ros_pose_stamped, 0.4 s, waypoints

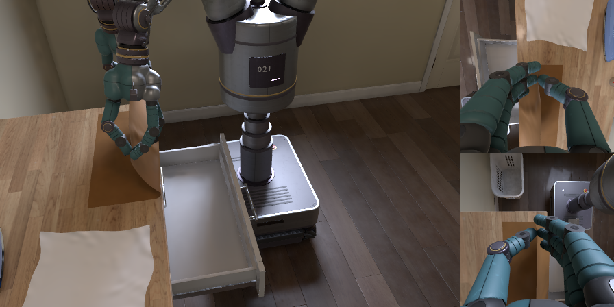R 260 -539 1098, -40 6 -92, 1 100 6, 0, tips 0 -16 233, 37 4 234, 0 11 236, -37 20 234. L 696 -538 1095, 29 -16 -95, 0 -99 16, 0, tips 0 16 232, 37 -4 234, 0 -10 236, -37 -35 234. Camera 1678 -431 1831, -76 13 -63, 19 98 -2
right_pose: {position: {x: 0.2596, y: -0.5394, z: 1.0981}, orientation: {x: 0.003, y: -0.979, z: -0.032, w: 0.202}}
right_gripper: {position: 0.0000}
right_thumb: {thumb_x: 0.0000, thumb_y: -0.0160, thumb_z: 0.2329}
right_index: {index_x: 0.0368, index_y: 0.0039, index_z: 0.2342}
right_middle: {middle_x: 0.0000, middle_y: 0.0112, middle_z: 0.2363}
right_ring: {ring_x: -0.0368, ring_y: 0.0204, ring_z: 0.2343}
left_pose: {position: {x: 0.6958, y: -0.5377, z: 1.0946}, orientation: {x: 0.986, y: 0.011, z: 0.144, w: 0.082}}
left_gripper: {position: 0.0000}
left_thumb: {thumb_x: 0.0000, thumb_y: 0.0160, thumb_z: 0.2324}
left_index: {index_x: 0.0368, index_y: -0.0043, index_z: 0.2341}
left_middle: {middle_x: 0.0000, middle_y: -0.0103, middle_z: 0.2360}
left_ring: {ring_x: -0.0368, ring_y: -0.0348, ring_z: 0.2344}

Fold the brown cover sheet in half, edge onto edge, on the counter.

right_pose: {position: {x: 0.2618, y: -0.5807, z: 1.0581}, orientation: {x: 0.004, y: -0.979, z: -0.020, w: 0.202}}
right_thumb: {thumb_x: 0.0000, thumb_y: -0.0110, thumb_z: 0.2311}
right_index: {index_x: 0.0369, index_y: 0.0044, index_z: 0.2345}
right_middle: {middle_x: 0.0000, middle_y: 0.0054, middle_z: 0.2341}
right_ring: {ring_x: -0.0369, ring_y: 0.0210, ring_z: 0.2344}
left_pose: {position: {x: 0.6980, y: -0.5790, z: 1.0546}, orientation: {x: 0.981, y: 0.018, z: 0.144, w: 0.129}}
left_thumb: {thumb_x: 0.0000, thumb_y: 0.0117, thumb_z: 0.2309}
left_index: {index_x: 0.0369, index_y: -0.0048, index_z: 0.2338}
left_middle: {middle_x: 0.0000, middle_y: -0.0047, middle_z: 0.2335}
left_ring: {ring_x: -0.0369, ring_y: -0.0348, ring_z: 0.2345}
